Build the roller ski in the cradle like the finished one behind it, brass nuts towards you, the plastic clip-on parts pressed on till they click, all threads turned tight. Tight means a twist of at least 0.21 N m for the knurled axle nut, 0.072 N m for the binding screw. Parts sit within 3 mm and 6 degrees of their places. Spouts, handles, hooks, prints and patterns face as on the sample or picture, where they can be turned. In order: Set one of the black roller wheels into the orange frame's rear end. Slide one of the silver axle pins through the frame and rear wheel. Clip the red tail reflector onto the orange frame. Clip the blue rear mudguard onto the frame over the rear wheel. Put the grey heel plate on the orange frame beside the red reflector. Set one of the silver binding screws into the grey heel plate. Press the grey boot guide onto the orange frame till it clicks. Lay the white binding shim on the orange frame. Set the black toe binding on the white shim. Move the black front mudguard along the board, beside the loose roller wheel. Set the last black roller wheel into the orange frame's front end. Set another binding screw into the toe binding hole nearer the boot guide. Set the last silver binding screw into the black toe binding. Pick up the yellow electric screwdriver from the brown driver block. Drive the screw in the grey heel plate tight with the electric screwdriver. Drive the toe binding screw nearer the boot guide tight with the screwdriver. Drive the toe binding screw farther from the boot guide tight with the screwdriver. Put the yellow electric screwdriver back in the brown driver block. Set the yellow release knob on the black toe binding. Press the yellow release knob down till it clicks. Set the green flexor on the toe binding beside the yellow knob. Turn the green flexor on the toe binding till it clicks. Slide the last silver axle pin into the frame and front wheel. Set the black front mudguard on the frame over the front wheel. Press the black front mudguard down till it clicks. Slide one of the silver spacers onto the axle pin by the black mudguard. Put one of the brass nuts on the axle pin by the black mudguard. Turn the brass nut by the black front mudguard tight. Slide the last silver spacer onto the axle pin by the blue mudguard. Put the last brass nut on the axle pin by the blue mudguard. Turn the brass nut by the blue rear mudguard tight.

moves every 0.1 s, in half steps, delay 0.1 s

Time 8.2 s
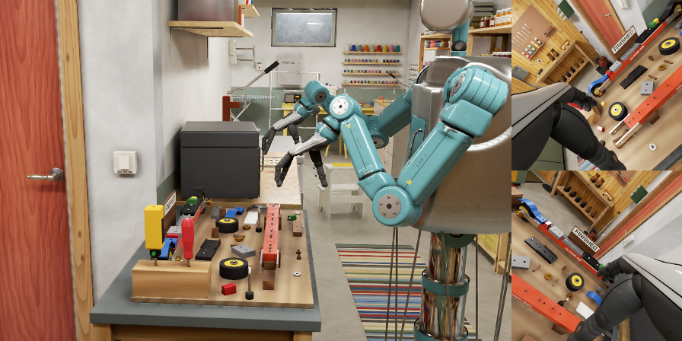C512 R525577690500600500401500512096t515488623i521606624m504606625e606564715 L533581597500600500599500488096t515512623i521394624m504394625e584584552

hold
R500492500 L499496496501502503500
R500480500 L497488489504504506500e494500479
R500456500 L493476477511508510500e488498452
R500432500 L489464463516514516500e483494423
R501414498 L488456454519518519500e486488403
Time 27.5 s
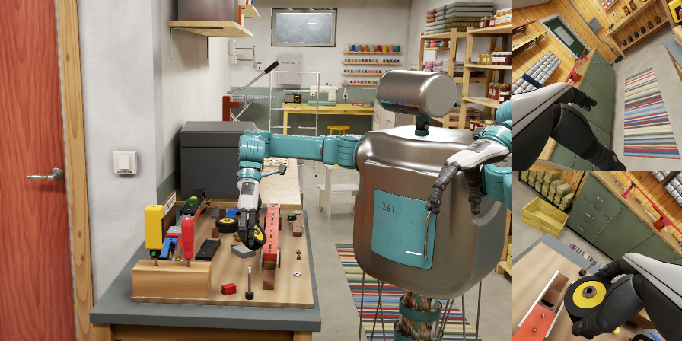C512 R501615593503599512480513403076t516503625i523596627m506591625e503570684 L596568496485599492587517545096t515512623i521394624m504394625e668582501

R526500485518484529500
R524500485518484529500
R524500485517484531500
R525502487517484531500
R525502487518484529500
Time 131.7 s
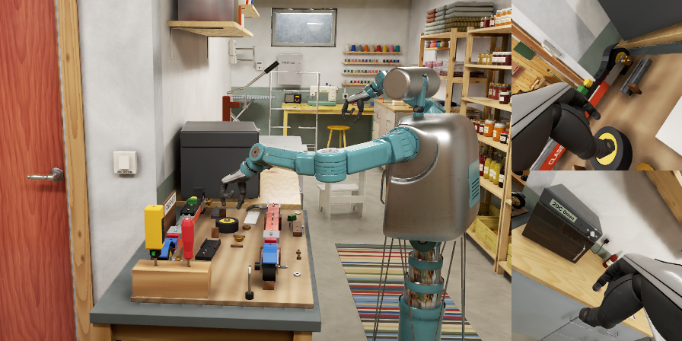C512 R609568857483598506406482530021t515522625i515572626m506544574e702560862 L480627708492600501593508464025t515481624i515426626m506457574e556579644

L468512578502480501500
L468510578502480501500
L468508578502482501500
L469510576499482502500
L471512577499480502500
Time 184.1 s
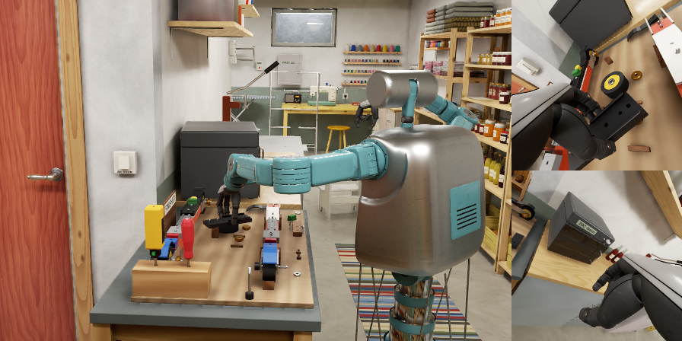C512 R612568793485598510417482553021t515522625i515572626m506544574e703561773 L482626661499600502547503412042t515483624i524426625m506426625e524571573

L522492518500538500500
L523492520502538501500
L523492520502540501500
L522492518500540500500
L523492520499540502500
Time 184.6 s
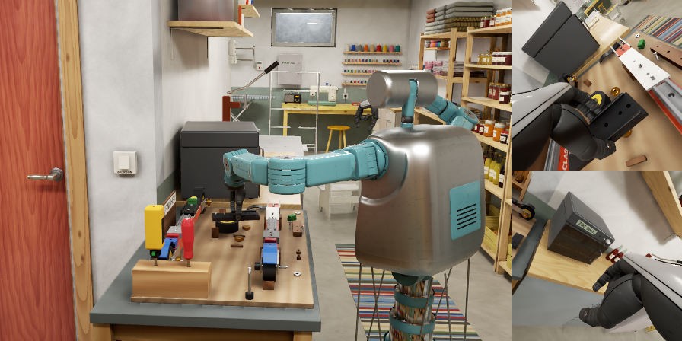C512 R612568793485598510417482553021t515522625i515572626m506544574e703561773 L488624666500600503512503401042t515483624i524426625m506426625e521571576

L522492518499536502500
L513494511500522500500
hold
L500500500
L500500500500500500500
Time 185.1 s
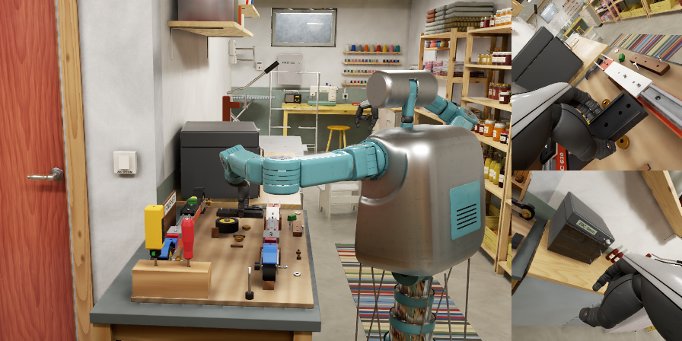C512 R612568793485598510417482553021t515522625i515572626m506544574e703561773 L491622669500600503492503400042t515483624i524426625m506426625e518572579

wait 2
L510496508500516500500
L520494517500532500500
L523492520500538500500
L523492520499538502500
L523490520499540502500
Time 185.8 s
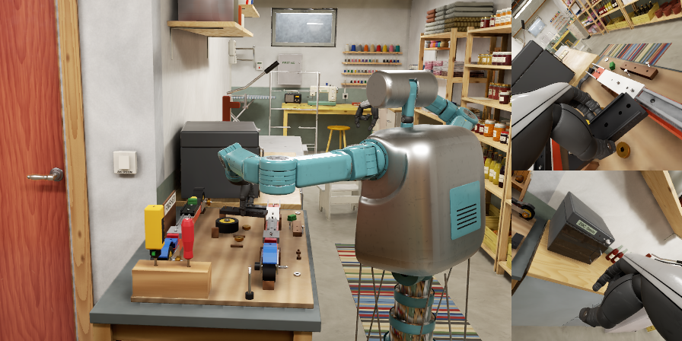C512 R612568793485598510417482553021t515522625i515572626m506544574e703561773 L495621672500600503474503404042t515483624i524426625m506426625e515573583

L523492520498540499500
L521492520498538499500
L521492520500538500500e477496537
L523490518500538500500
L523490518499538502500
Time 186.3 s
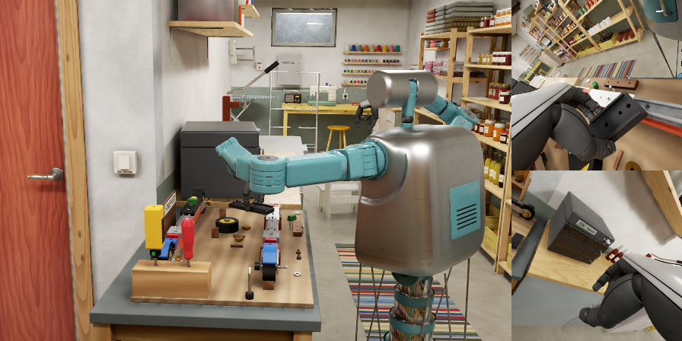C512 R612568793485598510417482553021t515522625i515572626m506544574e703561773 L501619677501600503442503419042t515483624i524426625m506426625e509574592

L523492518497540501500t503472493i498515497
L523492520498540499500
L523492520500538500500
L523492520500538500500
L523492518497538501500
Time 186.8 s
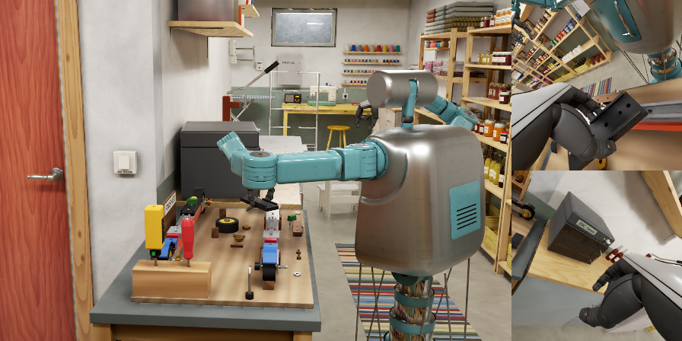C512 R612568793485598510417482553021t515522625i515572626m506544574e703561773 L507617682501600502417502445042t516483625i524426625m506426625e504574603

L523492520497538501500
L523492520500538500500
L523490520500538500500
L523490518500538500500
L523494520499538502500
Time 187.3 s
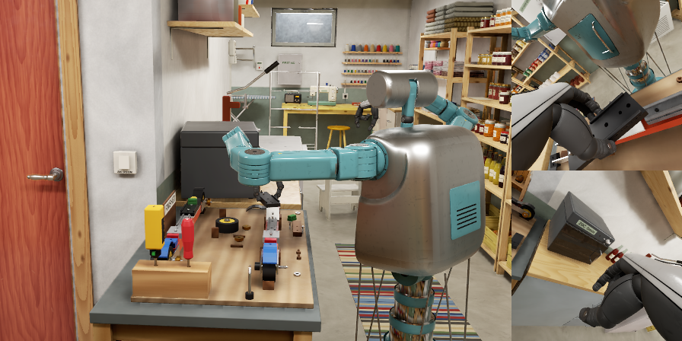C512 R612568793485598510417482553021t515522625i515572626m506544574e703561773 L513615687501600501403501477042t516483625i524426625m506426625e501575616

L520504517497534501500e496496545
L517516514498528499500e498498537
L510532508500518500500
L505542504
L502538501500502500500
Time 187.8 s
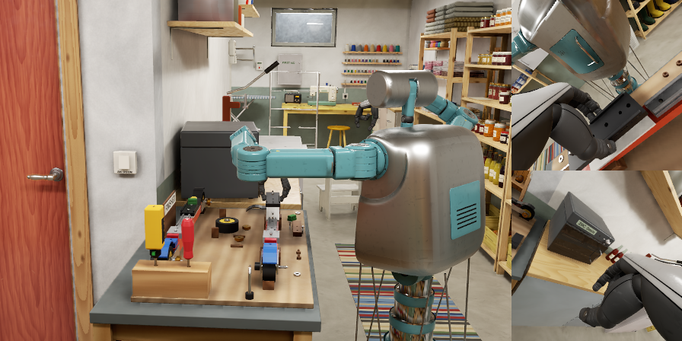C512 R612568793485598510417482553021t515522625i515572626m506544574e703560773 L517617691500600500400500504042t516483625i524426625m506426625e500575627

L500522500
L500510500
hold
hold
hold
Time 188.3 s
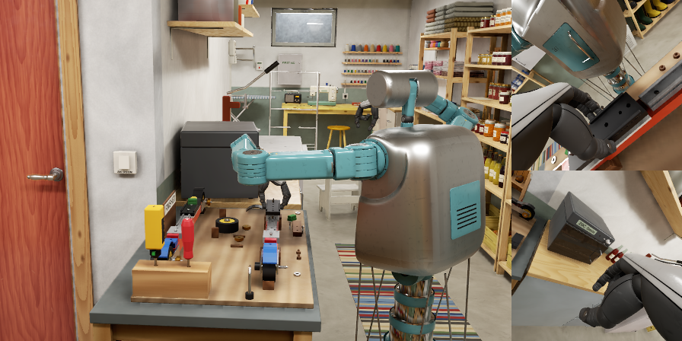C512 R612568793485598510417482553021t515522625i515572626m506544574e703560773 L518623691500600500400500505042t516483625i524426625m506426625e500577627

hold
L500500500
L500502500500502500500
L500504500
L500506500
L500510500
L500514500
L500514500
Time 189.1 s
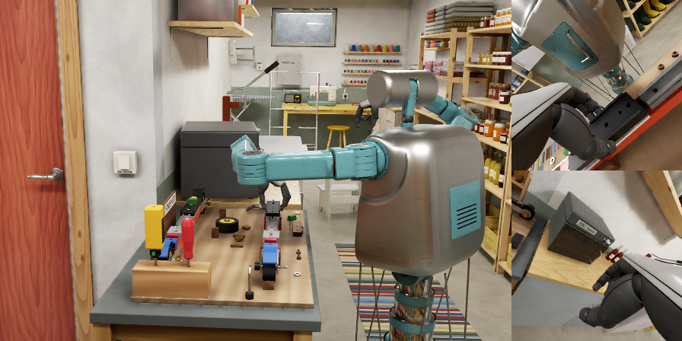C512 R612568793485598510417482553021t515522625i515572626m506544574e703560773 L518625691500600500400500506042t516483625i524426625m506426625e500578627

L500510500
L500508500
hold
Lt501472493
hold
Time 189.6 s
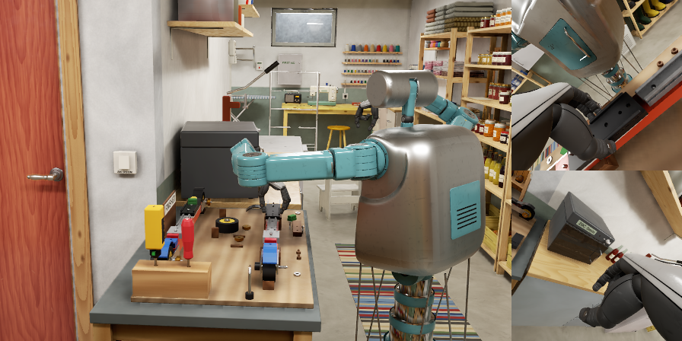C512 R612568793485598510417482553021t515522625i515572626m506544574e703560773 L518627691500600500400500506042t516483625i524426625m506426625e500579627

hold
Lt500486498i499508499m500507499
L500502500500502500500t501500500i500501500m500501500
Lt500501500i500499500m500499500
Lt500501500i500498500m500498500
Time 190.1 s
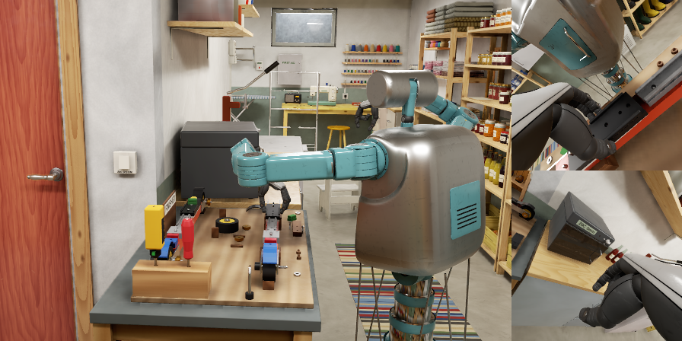C512 R612568793485598510417482553021t515522625i515572626m506544574e703560773 L518627691500600500400500507044t516484625i524426626m506426625e500579627

Lt500501500i500498500m500498500
L500500500t500502500i500497500m500497500
Lt500507500i500492500m500493500
Lt499505500i500493500
Lt499503500
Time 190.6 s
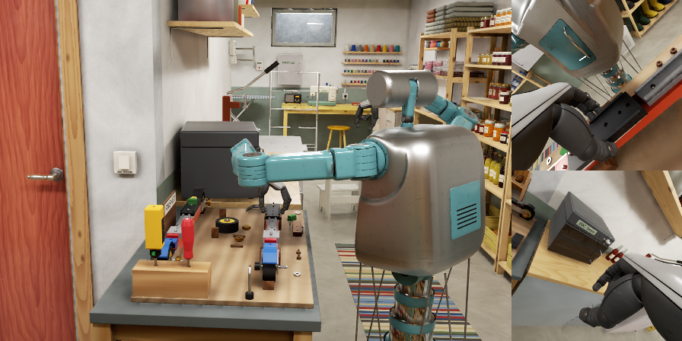C512 R612568793485598510417482553021t515522625i515572626m506544574e703561773 L518627691500600500400500507051t516488625i524421626m506421625e500579627

Li500499500
Lt500499500
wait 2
L500492500
L499482502500498500500
L500470506500494500500
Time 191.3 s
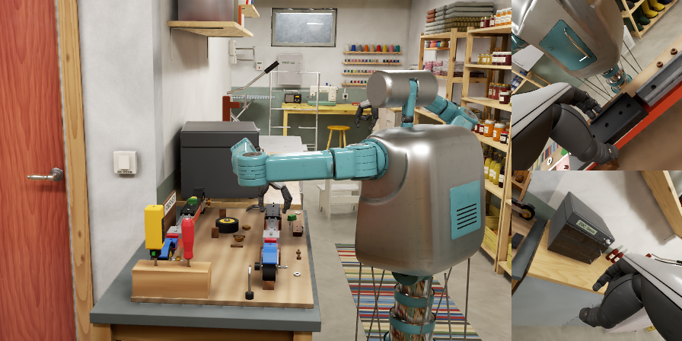C512 R612568793485598510417482553021t515522625i515572626m506544574e703560773 L518626691500600500400500507058t515490625i524417626m506417625e500579627

L499464515500490500500t500498500i500502500m500502500
L501474530500480500500t500496500
L502490545500470500500t500488499i500505499m500506499
L503498556501464503500t500498500i500501500m500502500e499492521
L502502558501460503500t500501500m500499500
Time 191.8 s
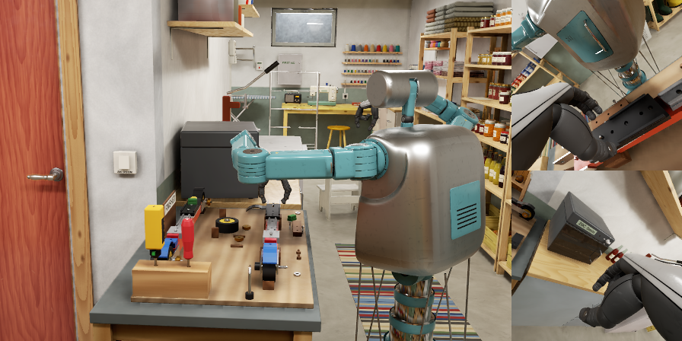C512 R612568793485598510417482553021t515522625i515572626m506544574e703560773 L518620698500600500401500489048t515483624i524420625m506421625e500577630

L502504558502460501500m500498500
L502504558502460501500
L502504559502460501500
L502504559502460501500
L502504558502462501500
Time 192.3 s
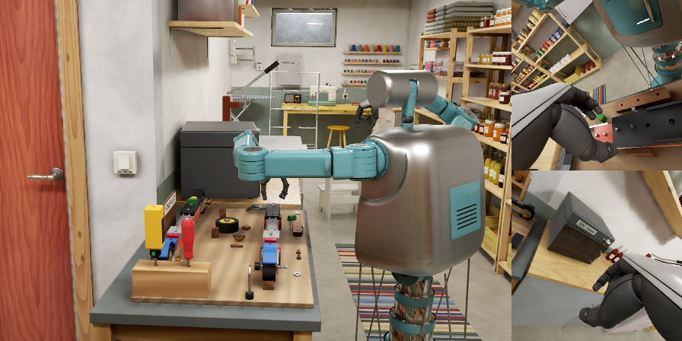C512 R612568793485598510417482553021t515522625i515572626m506544574e703561773 L518621714499600500411499454053t515487625i524419626m506419625e500577635

L502504558502462501500e502492520
L502502558502460501500
L502502558502460501500
L502502558502460501500
L502504558501460503500
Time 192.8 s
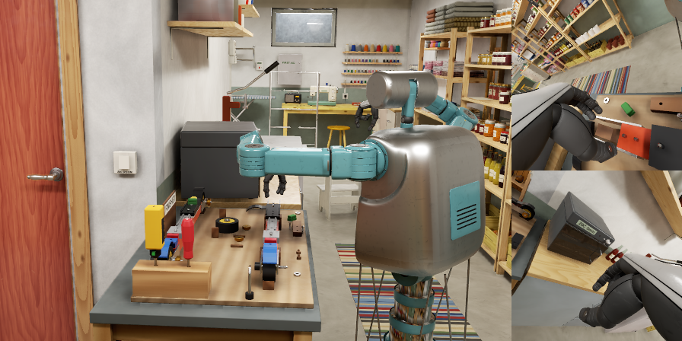C512 R612568793485598510417482553021t515522625i515572626m506544574e703561773 L519622729499600500433499426053t515487625i524419626m506419625e501575642

L502504558501462503500
L502504559502462501500
L502504559502460501500
L502502558502460501500e513482538
L502504558502460501500e516480541
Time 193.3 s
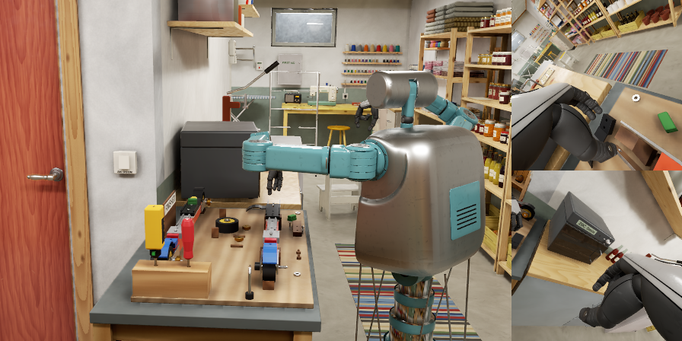C512 R612568793485598510417482553021t515522625i515572626m506544574e703561773 L519623745497600500464499407053t515487625i524419626m506419625e503573651

L502504558501460503500
L502514551501466503500
L503524543502472501500
L500538525502482501500
L501546511502490501500
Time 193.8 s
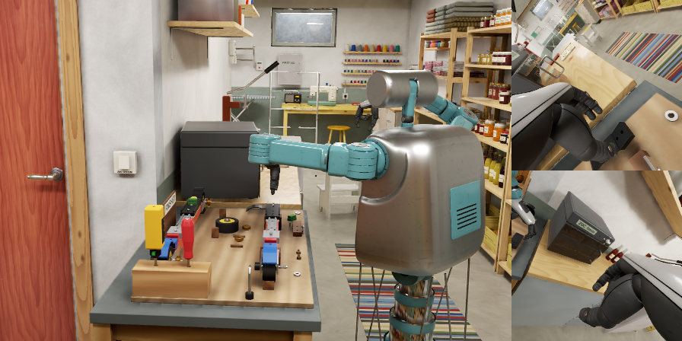C512 R612568793485598510417482553021t515522625i515572626m506544574e703561773 L520627758497600500493500400053t515487625i524419626m506419625e508571662

L499538502
L501522503
L502510501
L500504500
hold
